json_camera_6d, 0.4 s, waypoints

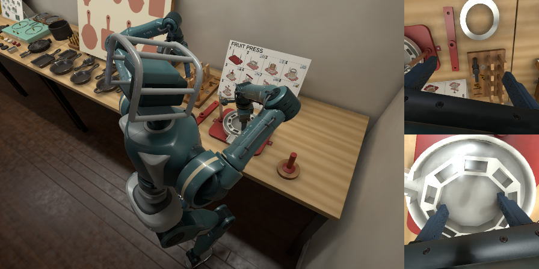R 192 -53 1117, 8 63 77, -4 -77 63, 83. L -97 -297 1042, 8 63 77, -59 -59 54, 110. Base. Camera 896, -8 -64 -77
{"right": {"position": [0.192, -0.053, 1.117], "rotation": [-0.996, 0.080, 0.039, -0.038, -0.775, 0.631], "gripper": 0.083}, "left": {"position": [-0.097, -0.297, 1.042], "rotation": [-0.801, 0.501, -0.329, -0.594, -0.593, 0.543], "gripper": 0.110}, "base": [0.000, 0.000, 0.000]}

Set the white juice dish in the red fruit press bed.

{"right": {"position": [0.192, -0.053, 1.113], "rotation": [-0.996, 0.081, 0.040, -0.038, -0.775, 0.631], "gripper": 0.094}, "left": {"position": [-0.098, -0.297, 1.042], "rotation": [-0.801, 0.501, -0.328, -0.594, -0.593, 0.543], "gripper": 0.110}, "base": [0.000, 0.000, 0.000]}
